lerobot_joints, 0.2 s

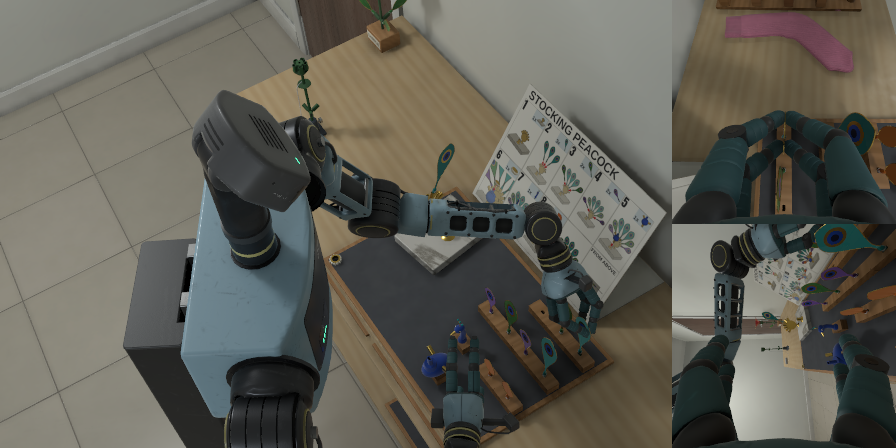R joints 0 29 -47 95 111 -38 76, 327 60 216, 11 97 -20, 4 -21 -98, 112, tips 19 -66 131, 19 66 131, -19 66 131, -19 -66 131. L joints 18 16 -11 66 53 -64 23, 548 185 131, 31 -52 -79, -86 -51 -1, 0, tips 18 7 130, 19 -5 131, -19 -7 130, -19 6 130. Torso joints 929. Base. Camera 310 -729 1669, -12 61 -78, 99 2 -14
{"right_j1.pos": 0.4, "right_j2.pos": 28.6, "right_j3.pos": -46.8, "right_j4.pos": 95.1, "right_j5.pos": 110.9, "right_j6.pos": -37.8, "right_j7.pos": 76.1, "right_grip.pos": 100, "right_thumb_x.pos": 18.6, "right_thumb_y.pos": -65.9, "right_thumb_z.pos": 131.1, "right_index_x.pos": 18.6, "right_index_y.pos": 65.7, "right_index_z.pos": 131.2, "right_middle_x.pos": -18.6, "right_middle_y.pos": 65.7, "right_middle_z.pos": 131.2, "right_ring_x.pos": -18.6, "right_ring_y.pos": -65.7, "right_ring_z.pos": 131.2, "left_j1.pos": 18.4, "left_j2.pos": 15.9, "left_j3.pos": -10.7, "left_j4.pos": 65.7, "left_j5.pos": 52.8, "left_j6.pos": -63.6, "left_j7.pos": 22.6, "left_grip.pos": 0, "left_thumb_x.pos": 18.4, "left_thumb_y.pos": 7.2, "left_thumb_z.pos": 130.4, "left_index_x.pos": 18.6, "left_index_y.pos": -5.5, "left_index_z.pos": 130.8, "left_middle_x.pos": -18.6, "left_middle_y.pos": -6.7, "left_middle_z.pos": 130.4, "left_ring_x.pos": -18.6, "left_ring_y.pos": 6.2, "left_ring_z.pos": 130.4, "t1.pos": 929.0, "forward.pos": 0.0, "left.pos": 0.0, "turn_left.pos": 0.0}

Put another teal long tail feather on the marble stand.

{"right_j1.pos": 0.4, "right_j2.pos": 28.6, "right_j3.pos": -46.8, "right_j4.pos": 95.2, "right_j5.pos": 110.8, "right_j6.pos": -37.8, "right_j7.pos": 76.2, "right_grip.pos": 100, "right_thumb_x.pos": 18.6, "right_thumb_y.pos": -65.8, "right_thumb_z.pos": 131.2, "right_index_x.pos": 18.6, "right_index_y.pos": 65.7, "right_index_z.pos": 131.2, "right_middle_x.pos": -18.6, "right_middle_y.pos": 65.7, "right_middle_z.pos": 131.2, "right_ring_x.pos": -18.6, "right_ring_y.pos": -65.7, "right_ring_z.pos": 131.2, "left_j1.pos": 17.5, "left_j2.pos": 17.0, "left_j3.pos": -10.4, "left_j4.pos": 70.9, "left_j5.pos": 52.2, "left_j6.pos": -66.4, "left_j7.pos": 26.1, "left_grip.pos": 0, "left_thumb_x.pos": 18.4, "left_thumb_y.pos": -2.5, "left_thumb_z.pos": 125.9, "left_index_x.pos": 18.6, "left_index_y.pos": 10.0, "left_index_z.pos": 122.4, "left_middle_x.pos": -18.6, "left_middle_y.pos": 7.4, "left_middle_z.pos": 123.4, "left_ring_x.pos": -18.6, "left_ring_y.pos": -7.9, "left_ring_z.pos": 123.4, "t1.pos": 929.0, "forward.pos": 0.1, "left.pos": 0.0, "turn_left.pos": 0.0}
